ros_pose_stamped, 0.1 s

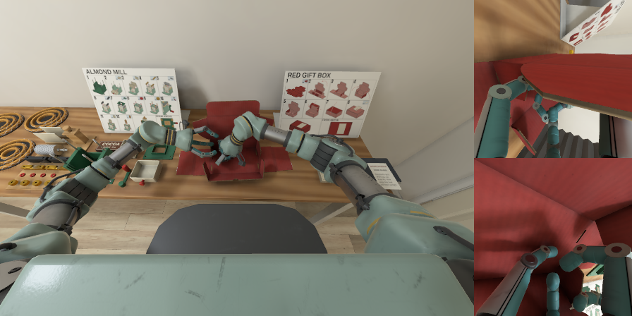R 508 68 15, 1 43 -90, 2 90 43, 9, tips 0 0 146, 17 9 109, -16 9 109. L 524 102 103, 14 -90 -41, 48 -30 82, 58, tips 0 39 147, 31 -13 145, -34 -19 147. Base. Head 0 55. Camera 95 2 618, 57 0 -82, 0 -100 0
right_pose: {position: {x: 0.5077, y: 0.0679, z: 0.0152}, orientation: {x: 0.011, y: 0.975, z: 0.221, w: 0.003}}
right_gripper: {position: 0.0094}
right_thumb: {thumb_x: 0.0000, thumb_y: 0.0001, thumb_z: 0.1463}
right_index: {index_x: 0.0168, index_y: 0.0095, index_z: 0.1087}
right_middle: {middle_x: -0.0163, middle_y: 0.0092, middle_z: 0.1087}
left_pose: {position: {x: 0.5238, y: 0.1020, z: 0.1025}, orientation: {x: 0.804, y: 0.244, z: -0.079, w: 0.537}}
left_gripper: {position: 0.0582}
left_thumb: {thumb_x: 0.0000, thumb_y: 0.0391, thumb_z: 0.1466}
left_index: {index_x: 0.0310, index_y: -0.0128, index_z: 0.1453}
left_middle: {middle_x: -0.0336, middle_y: -0.0191, middle_z: 0.1466}
base: {forward: 0.0000, left: 0.0000, turn_left: 0.000}
head: {pan: -0.002, tilt: 0.961}

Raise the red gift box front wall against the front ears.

right_pose: {position: {x: 0.5068, y: 0.0650, z: 0.0060}, orientation: {x: 0.014, y: 0.976, z: 0.216, w: -0.001}}
right_gripper: {position: 0.0233}
right_thumb: {thumb_x: 0.0000, thumb_y: -0.0210, thumb_z: 0.1546}
right_index: {index_x: 0.0168, index_y: 0.0096, index_z: 0.1089}
right_middle: {middle_x: -0.0163, middle_y: 0.0094, middle_z: 0.1092}
left_pose: {position: {x: 0.5226, y: 0.1010, z: 0.0969}, orientation: {x: 0.802, y: 0.246, z: -0.086, w: 0.538}}
left_gripper: {position: 0.0654}
left_thumb: {thumb_x: 0.0000, thumb_y: 0.0395, thumb_z: 0.1465}
left_index: {index_x: 0.0358, index_y: -0.0268, index_z: 0.1472}
left_middle: {middle_x: -0.0338, middle_y: -0.0191, middle_z: 0.1465}
base: {forward: -0.0001, left: 0.0000, turn_left: 0.000}
